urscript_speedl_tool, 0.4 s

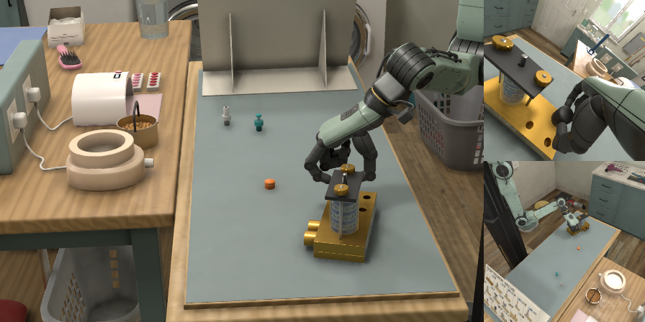R 168 732 1386, 1 100 -1, -99 1 12, 22, tips 21 27 129, 24 84 131, 8 53 80, -13 50 71. Base. Camera 808, -1 44 90, 100 3 0

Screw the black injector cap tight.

speedl(in_tool([0.000, 0.000, 0.000, 0.00, 0.00, 0.00]), a=5)
rq_move(231)
set_thumb([-0.033, 0.020, -0.001])
set_index([0.030, -0.021, -0.001])
set_middle([0.000, 0.000, 0.005])
set_ring([0.000, 0.000, 0.006])
set_base([0.000, 0.000, 0.000])
